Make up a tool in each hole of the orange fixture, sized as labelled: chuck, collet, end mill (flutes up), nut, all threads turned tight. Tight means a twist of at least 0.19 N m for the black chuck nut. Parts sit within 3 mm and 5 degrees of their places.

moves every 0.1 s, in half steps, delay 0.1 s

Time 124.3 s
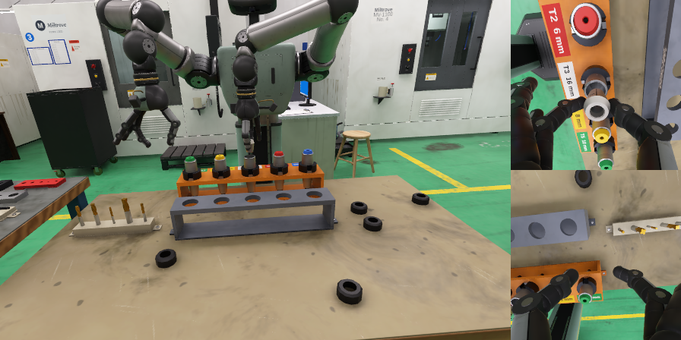C521 R432546431501600500400501497044t500468644i523602629m500530646r477603629e393457493 L492561470500600500485500401024t500523644i523421644m500481646r477422645e563462473

hold
hold
L504498502
L506500501
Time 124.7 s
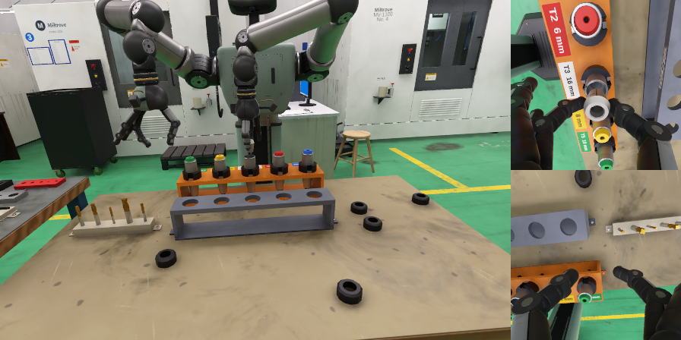C521 R432546431501600500400501497044t500468644i523602629m500530646r477603629e393457493 L492561470500600500485500401024t500523644i523421644m500481646r477422645e563462473

hold
L502498502
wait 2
L498512502
L494526503
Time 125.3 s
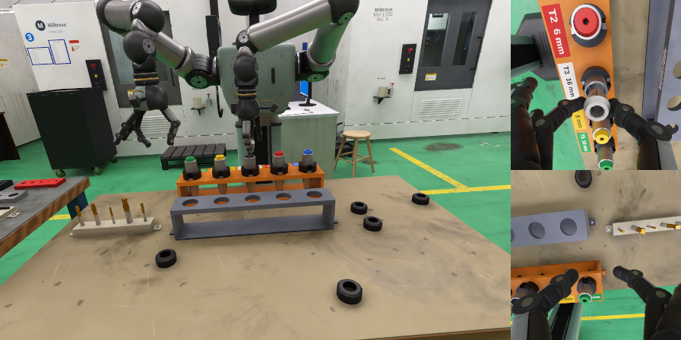C521 R432546431501600500400501497044t500468644i523602629m500530646r477603629e393457493 L492561470500600500485500401024t500523644i523421644m500481646r477422645e563462473

L496528504
L500522502
L502518502
L502514504
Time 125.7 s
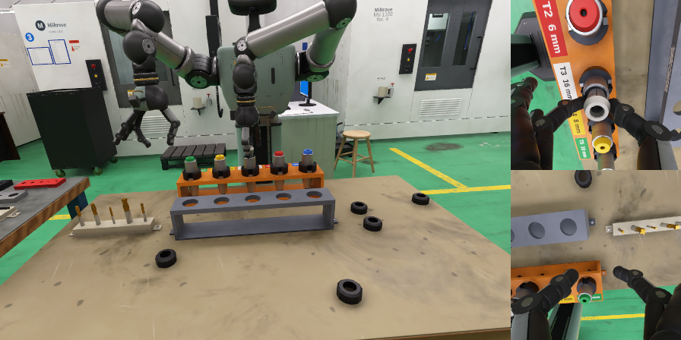C521 R432546431501600500400501497044t500468644i523602629m500530646r477603629e393457493 L491567470500600500485500401024t500523644i523421644m500481646r477422645e561466471

L500508504
L500504502t500487496i500501501m500517495
hold
hold
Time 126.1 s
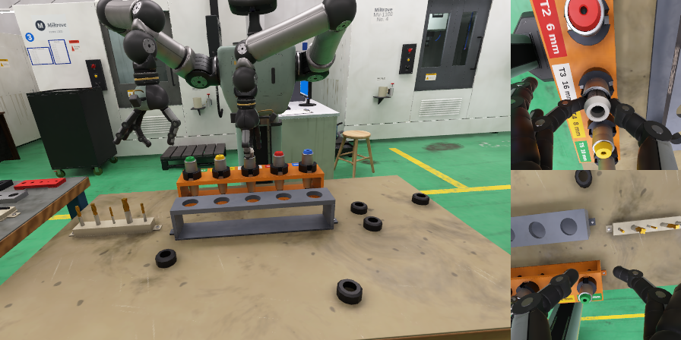C521 R432545431501600500400501497044t500468644i523602629m500530646r477603629e393457493 L491568471500600500485500401024t500523645i523421645m500482645r477422645e561467471

L502498502
hold
hold
hold
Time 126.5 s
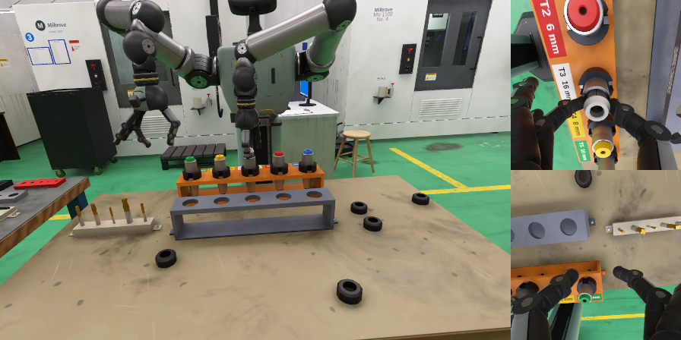C521 R432546431501600500400501497044t500468644i523602629m500530646r477603629e393457493 L491568470500600500485500401024t500523645i523422645m500481646r477422645e561467471

L502498502
hold
hold
hold
L502498502
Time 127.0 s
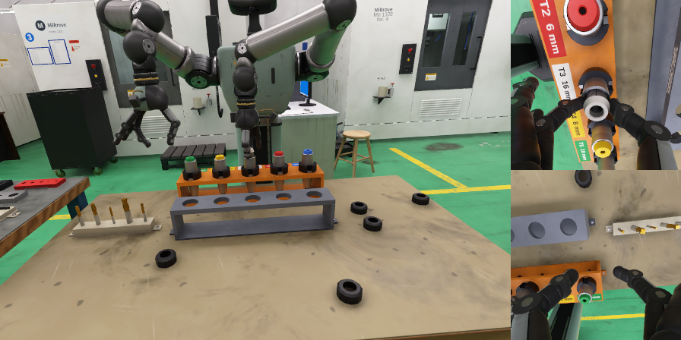C521 R432546431501600500400501497044t500468644i523602629m500530646r477603629e393457493 L491568470500600500485500401024t500522645i523422645m500481646r477422645e561467471

hold
hold
hold
Rt500501500m500499500 L502502504t500490496m500515495
Rt500504500m500496500 L500506504t500496499m500506499
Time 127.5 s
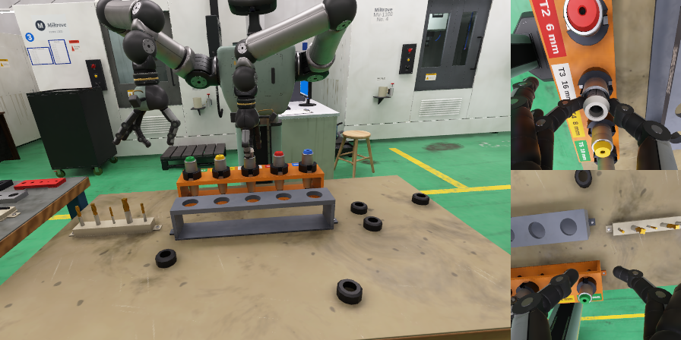C521 R432546431501600500400501497044t500468644i523602629m500530646r477603629e393457493 L491568470500600500485500401024t500522644i523422645m500481647r477422645e561467471

Lt500501500m500499500
R498500502t500504500m500496500 L502502502
R482508498500510500500t500504500m500496500 L506480501m500498501
R465520495500520500500t500504500m500496500 L516456500t500500499m500498501
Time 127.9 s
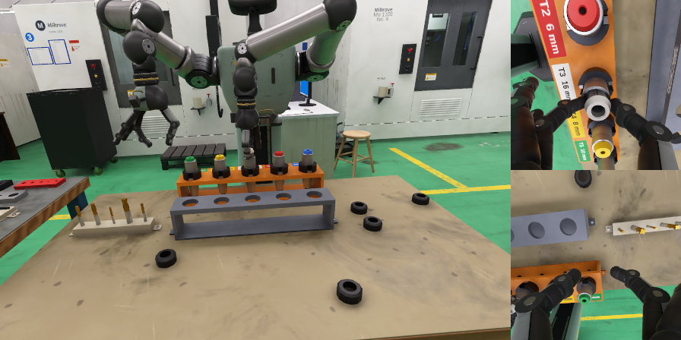C521 R431546431501600500400501498036t500472644i523602629m500526646r477603629e392457493 L492568470500600500485500401027t500525645i523422645m500480646r477422645e561467471

R453534493500526500500t500501500 L546444495t500502500m500498500
R445544491500530500500t500508498i500497503m500487496r500498502 L582448492t500506500i500489494m500493500r500489494
R443550492500534502500t500502500i500501500m500499500r500500499 L601460488t500507500i500486492m500491499r500486492
R443554490498534502500t500504499i500499501m500495499r500499500 L607470485i500486492r500486492e596484533
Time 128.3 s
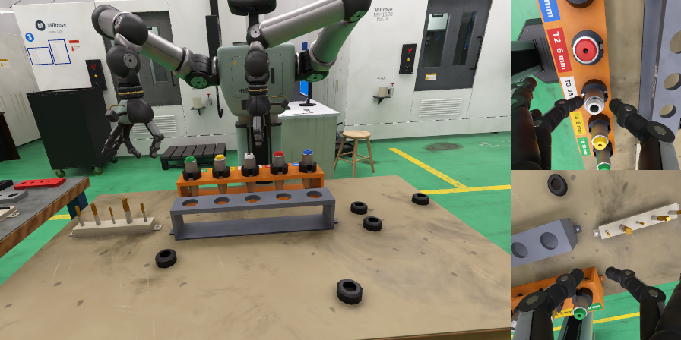C521 R420555429501600500402501519022t500477644i523601630m500517645r477602630e388463494 L504557468500600500485500401035t500527645i523417643m500475647r477417642e572461475

R445554489498534500500t500499501i500501499m500505502r500501499 L607476487t500503500i500487491m500497500r500488492e592488539
R443554492500534500500i500501499r500502498 L607478487i500489492r500490493e587482549
R445558493500534500500i500504497e481550492 L607480485i500492493r500492493e582480556
R451558495498534500500r500504496 L609482485r500495496e580490554
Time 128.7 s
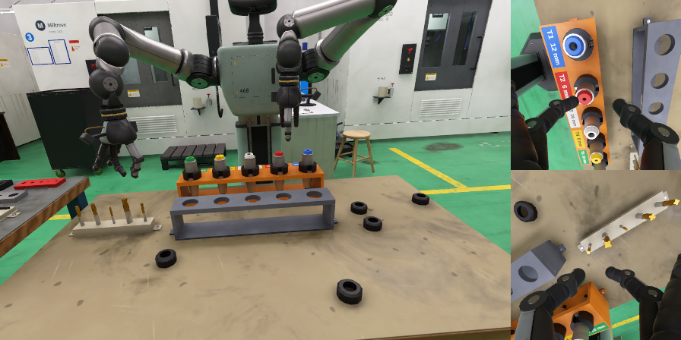C521 R407567426501600500410500543026t500477644i523601631m500521646r477599632e383470493 L527552465500600500485500401043t500531645i523401632m500470647r477402633e594458484

R465552495498528500500i500501499r500504496 L609486485r500497497e578504552
R481538496500520502500e497530490 L611486487
R494520501500510502500e497526492 L609486487
Re500510496 L607486485e552500557
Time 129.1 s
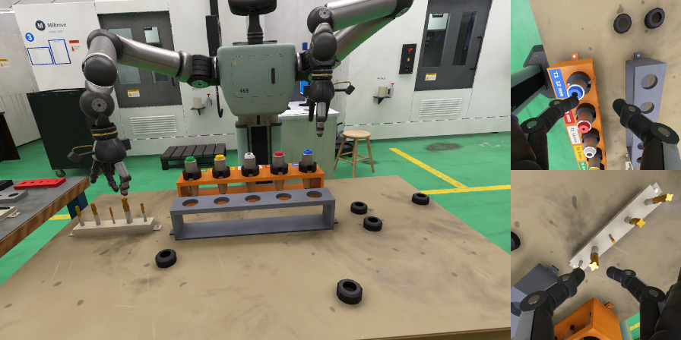C521 R401578425500600500420500560027t500477645i523603629m500521646r477599632e380479492 L551548461500600500485500401043t500531645i523398629m500470647r477398629e612458497

L609486485r500499500e544498556
L609484485e543510550
L609488485e540518542
L609490485e536520537
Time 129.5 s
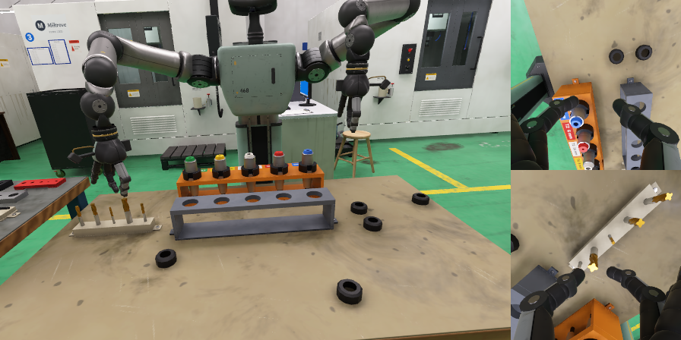C521 R401578425500600500420500560027t500477645i523602629m500521646r477599632e379481492 L575545457499600500485500401043t500531645i523398629m500470647r477397628e624459510

L609490485e529518533
L607490485e523516528
L605494485e518514522
L599498486e510506515
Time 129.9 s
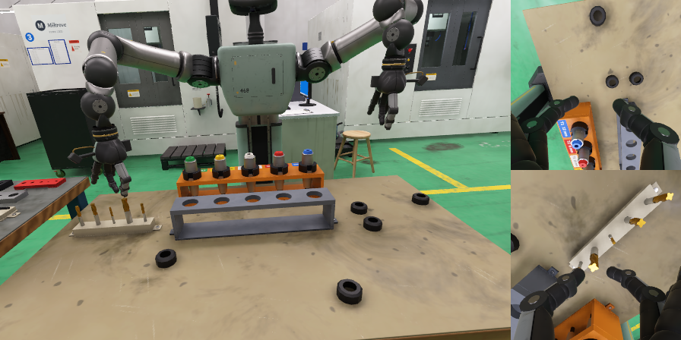C521 R401578425500600500420500560027t500477645i523602629m500521646r477599632e379481492 L598543453499600500485500401043t500531645i523398629m500470647r477397629e632464518

L579506488500500498500e505504508
L556512492e504506502
L530510497
L508502499
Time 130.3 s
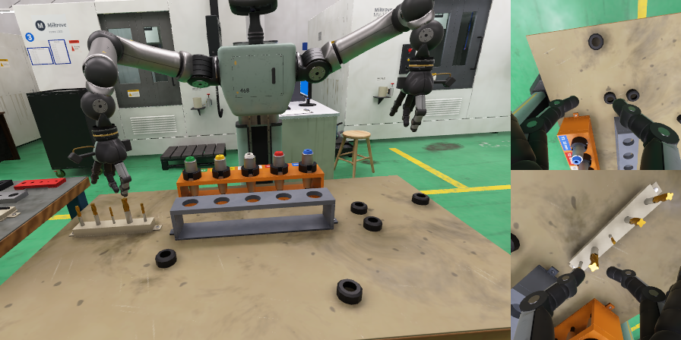C521 R401578425500600500420500560027t500477645i523602629m500521646r477599632e379480492 L614545451499600500485500401043t500531645i523398629m500470647r477397629e634466521

hold
hold
hold
hold
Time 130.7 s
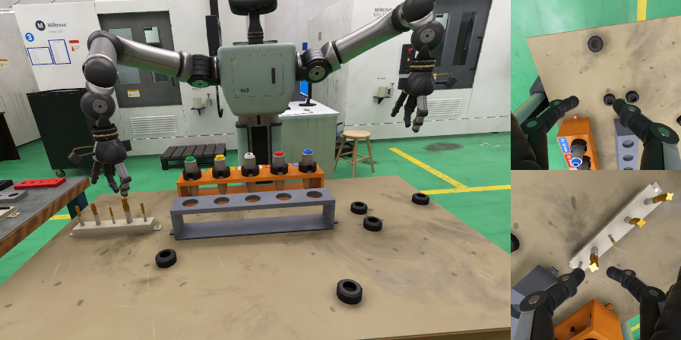C521 R401578425500600500420500560027t500477645i523602629m500521646r477599632e379480492 L614545450500600500485500401043t500531645i523398629m500470647r477397629e634466521

R502498502 L498498502
hold
L498498502
L498498502
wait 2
R505518506
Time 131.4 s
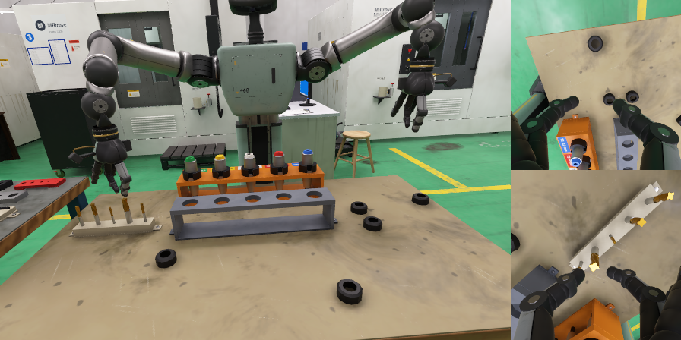C521 R401578425500600500420500560027t500477645i523602629m500521646r477599632e380480492 L614545450500600500485500401043t500531645i523398629m500470647r477397629e634466521

R509540507e499528490
R507554505e499538488
R500558502e501536488
R498550502e503534488
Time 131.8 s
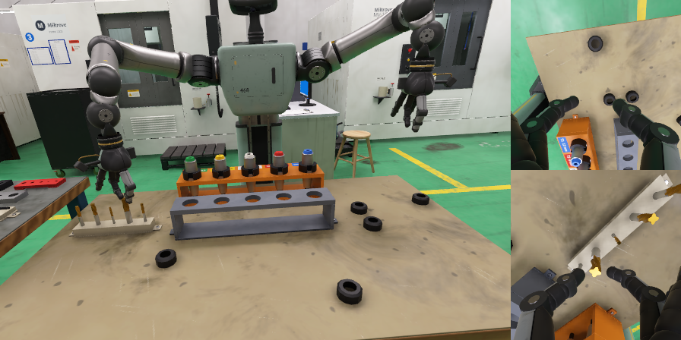C521 R402585426500600500420500560027t500477645i523602629m500521646r477599632e379485491 L614545450500600500485500401043t500531645i523398629m500470647r477397629e634466521

R500538502e499536492
R500530502
R498522502
R500510502
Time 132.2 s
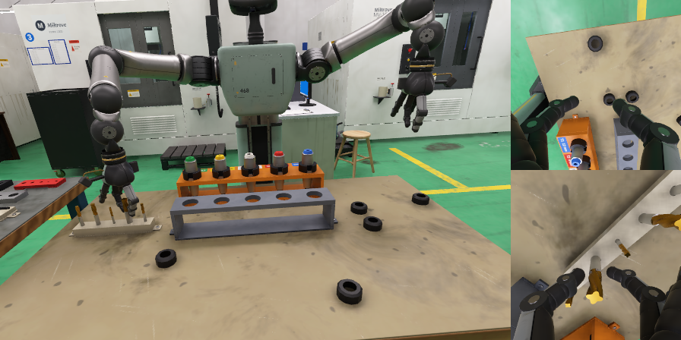C521 R402595426500600500420500560027t500477645i523602629m500521646r477599632e379492489 L614545450500600500485500401043t500531645i523398629m500470647r477397629e634466521

hold
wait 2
Rt500501500m500499500r500503497
Rt500504500m500496500
hold
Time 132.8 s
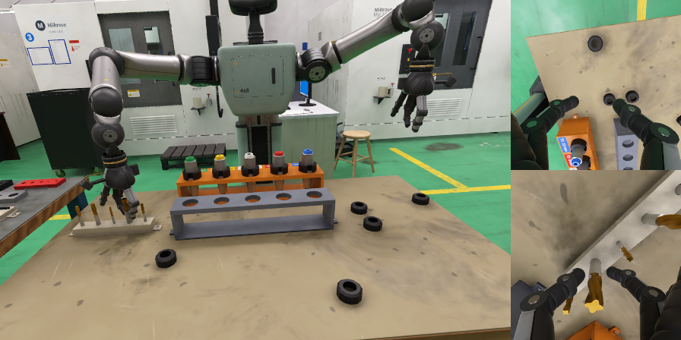C521 R402596426500600500420500560026t500477645i523602629m500521646r477599633e379493489 L614545450500600500485500401043t500531645i523398629m500470647r477397629e634466521

Rt500504500m500496500
Rt500504500m500496500r500504496
Rt500504500m500496500
Rt500504500m500496500
Rt500504500m500495500
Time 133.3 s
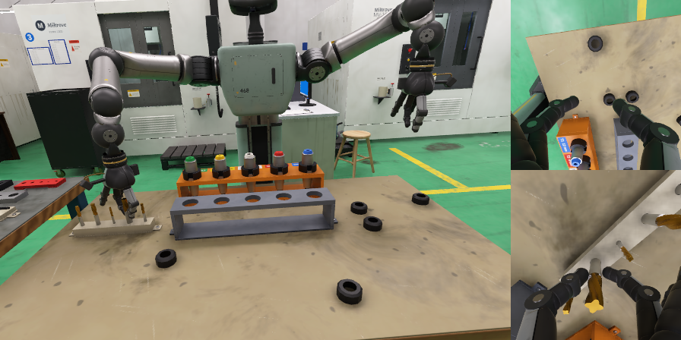C521 R402596426500600500420500560015t500483645i523602629m500515646r477598633e379493489 L614545450500600500485500401043t500531645i523398629m500470647r477397629e634466521

Rt500499500m500499500
Rt500503499i500498501m500495498r500503497
Rt500506498i500494505m500490496r500499500
Ri500494505m500491496r500496503
R500494502t500507498i500494505m500491497r500496503
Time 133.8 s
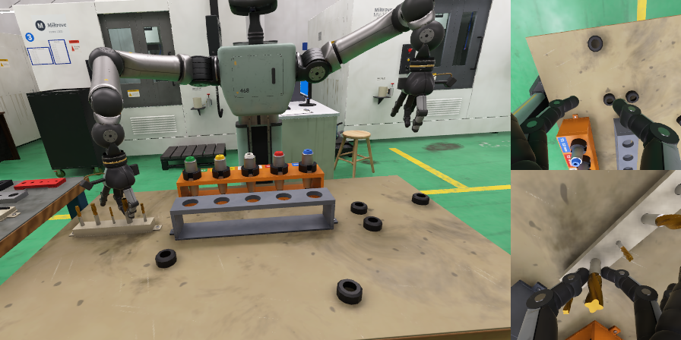C521 R402596426500600500420500560012t500484645i523600631m500513646r477596635e379493489 L614545450500600500485500401043t500531645i523398629m500470647r477397629e634466521

R500472502i500494505r500497502
R502442504i500493505r500499501
R509416507i500493504m500490496
R522402514i500494504r500501499
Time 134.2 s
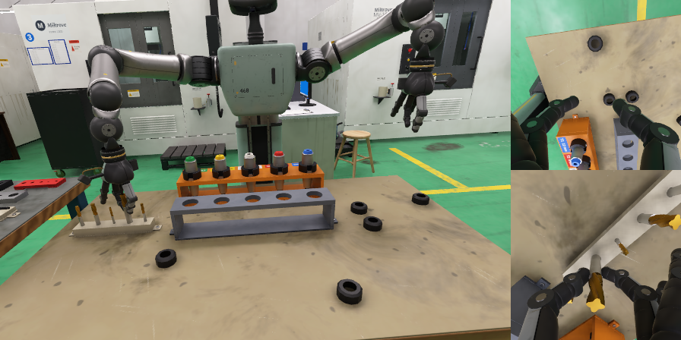C521 R403591426500600500420500560011t500484645i523593637m500514647r477588640e378490491 L614545450500600500485500401043t500531645i523398629m500470647r477397629e634466521

R547408525i500493504
R570426537i500493504e510456503
R585448544502502500500i500496502r500502499e520452496
R595462547i500497501e523462490
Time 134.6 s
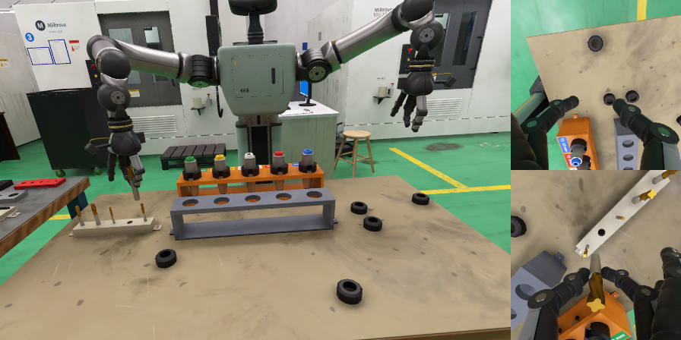C521 R412572431500600499420500560011t500485645i523584643m500513647r477586642e378482494 L614545450500600500485500401043t500531645i523398629m500470647r477397629e634466521

R595470549i500497501e527462487
R597470548e531462485
R596472551i500497501e534470480
R598472550e542462480
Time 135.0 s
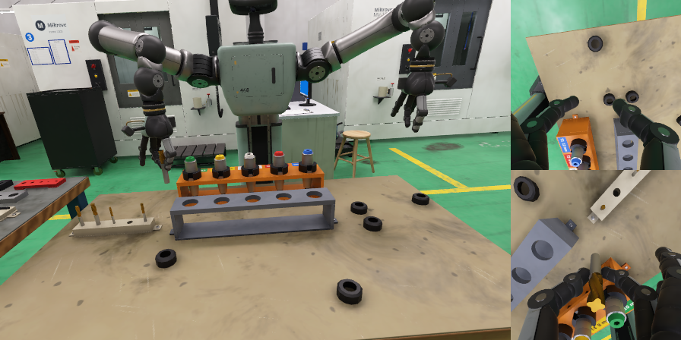C521 R433565441500600499420500560011t500485645i523580644m500513647r477588641e383473492 L614545450500600500485500401043t500531645i523398629m500470647r477397629e634466521

R595470549e550454481
R596470551e552460479
R598470550e554470474
R595470549e558472474
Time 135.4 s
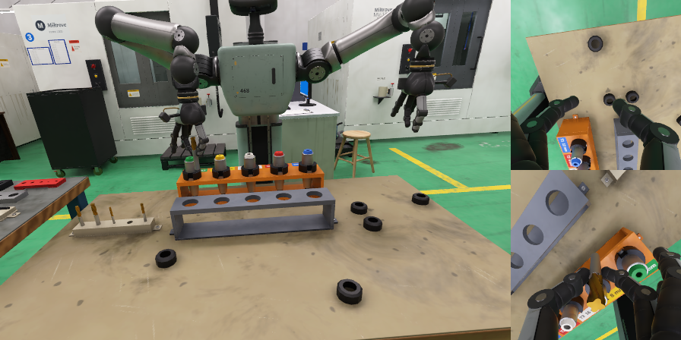C521 R454559452499600499420500561011t500485645i523578645m500513647r477588641e393464488 L614545450500600500485500401043t500531645i523398629m500470647r477397629e634466521

R596472551502500498500e562474474
R596472551e568474475
R593476549e572478477
R589482547e572484479
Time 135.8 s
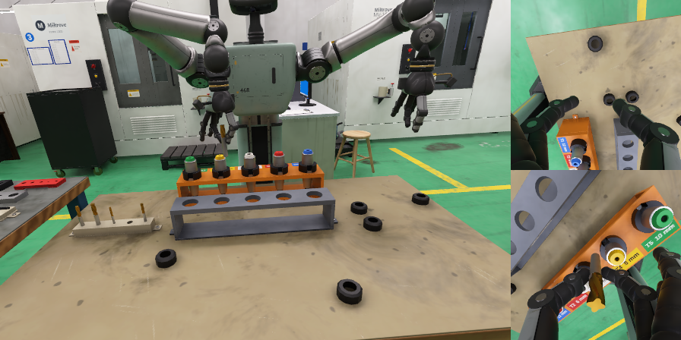C521 R473553461500600500421500561011t500485645i523578645m500513647r477588641e407458482 L614545450500600500485500401043t500531645i523398629m500470647r477397629e634466521

R568498537e560496480
R545512526e542504482
R519512512
hold
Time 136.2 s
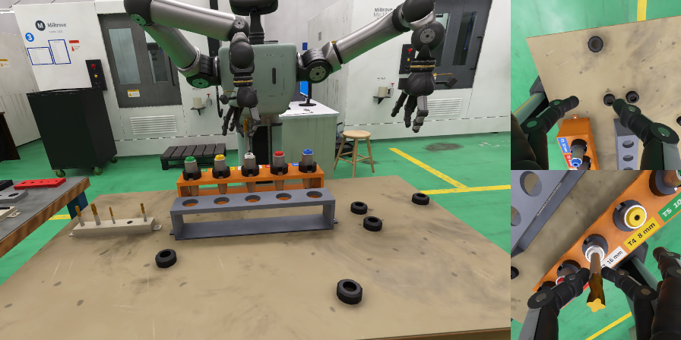C521 R491552470499600500421500561011t500485645i523578645m500513647r477588641e421456478 L614546450500600500485500401043t500531645i523398629m500470647r477397629e634466521

hold
hold
hold
hold
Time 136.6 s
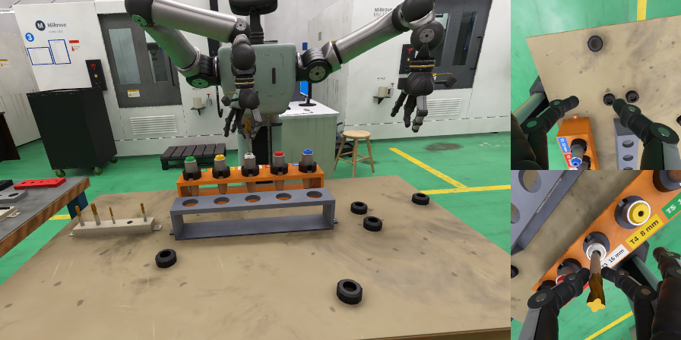C521 R491553470500600500421500561011t500485645i523578645m500513647r477588641e421456478 L614545450500600500485500401043t500531645i523398629m500470647r477397629e634466521

hold
R496498502
hold
R496498502
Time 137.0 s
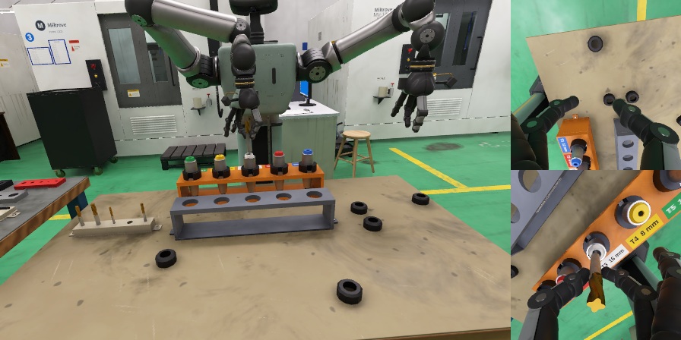C521 R491553470500600500420500561011t500485645i523578645m500513647r477588641e421456478 L614545450500600500485500401043t500531645i523398629m500470647r477397629e634466521

hold
hold
R496506502
R496512502
R496512502
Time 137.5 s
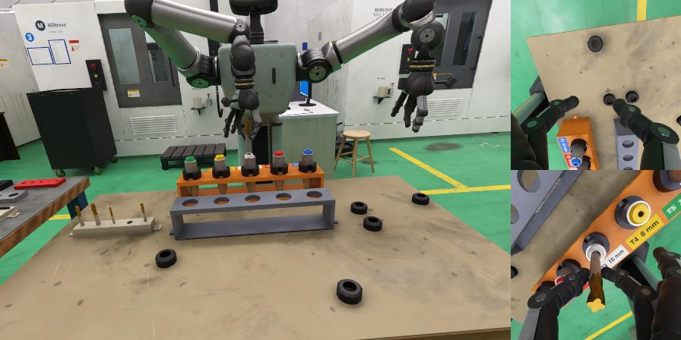C521 R491554470500600500420500561011t500485645i523578645m500513647r477588641e421457477 L614545450500600500485500401043t500531645i523398629m500470647r477397629e634466521

R496510502
R498508502
R498506502
hold
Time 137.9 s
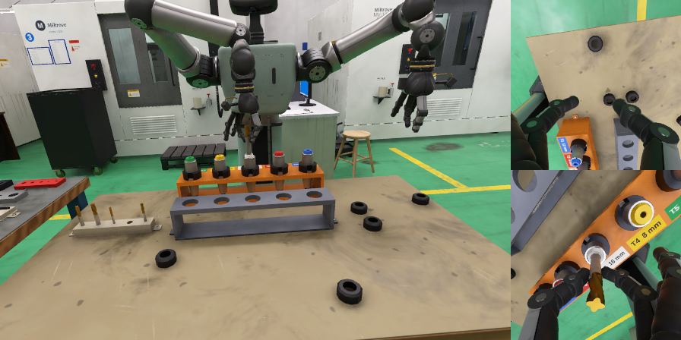C521 R491557470500600500420500561011t500484645i523578645m500513647r477588641e421458476 L614545450500600500485500401043t500531645i523398629m500470647r477397629e634466521

R498500502
hold
hold
R496512502
R496524500
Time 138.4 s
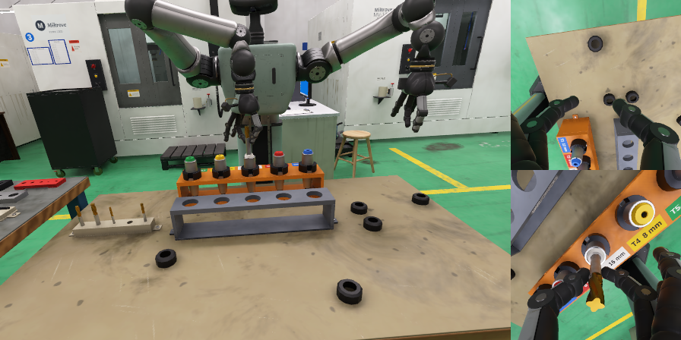C521 R491557470500600500420500561011t500484645i523578645m500513647r477588641e421458476 L614545450500600500485500401043t500531645i523398629m500470647r477397629e634466521

R498528500
R498528500
R498524502
R498518502
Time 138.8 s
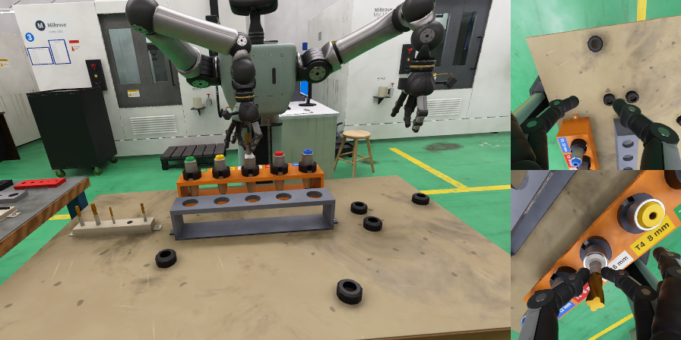C521 R491564470500600500420500561011t500484645i523578645m500513646r477588641e422462474 L614546450500600500485500401043t500531645i523398629m500470647r477397629e634466521

hold
R496502500
hold
hold
R498498502
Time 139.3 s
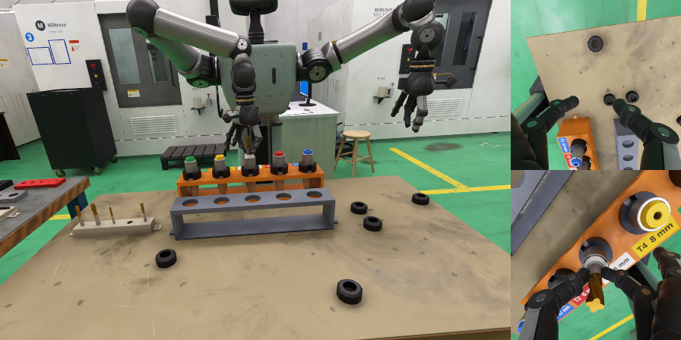C521 R491566470500600500420500561011t500484645i523578645m500513646r477588641e423464473 L614545450500600500485500401043t500531645i523398629m500470647r477397629e634466521

hold
hold
hold
R498498502
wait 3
Rm500491497
R496500500t500503499m500496499
R496500500500502500500t500499500m500499500
Rm500501500
R496496502500500500500t500499500
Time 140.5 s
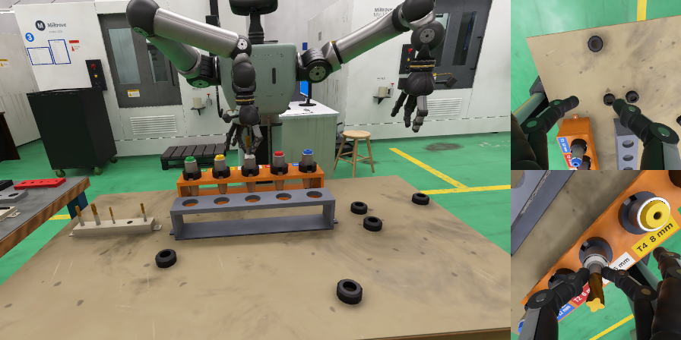C521 R491565470500600500421500561012t500484645i523578645m500514647r477588641e423464473 L614545450500600500485500401043t500531645i523398629m500470647r477397629e634466521

R496474502t500499500m500501500
R498446502t500498500m500502500
R494420501t500495500i500503499m500505500r500502499
R481412496t500494500i500512494m500506500r500506495
